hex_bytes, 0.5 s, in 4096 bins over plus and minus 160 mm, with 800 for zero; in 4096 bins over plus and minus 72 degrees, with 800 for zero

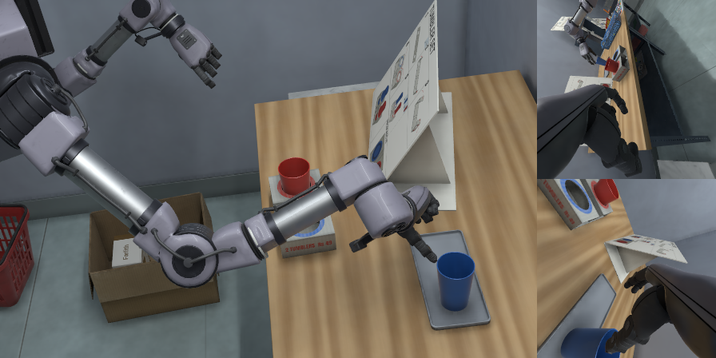R 159 1117 1085, 52 85 3, -4 -1 100, 89, tips 15 -5 124, 25 99 126, 5 99 125, -11 40 66, -27 38 59. L -274 1130 1689, 39 90 21, -46 0 89, 33, tips 16 -14 111, 24 -79 112, 5 -43 74, -11 -40 66, -27 -38 59. Base. Camera 1253, -8 66 75, 99 12 0

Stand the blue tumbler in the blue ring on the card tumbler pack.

6515B39188537FC8840ED80080080080180C80080080C800800800800800800800800800800800800800A94800800800800800800800800800800800800800800800800800800
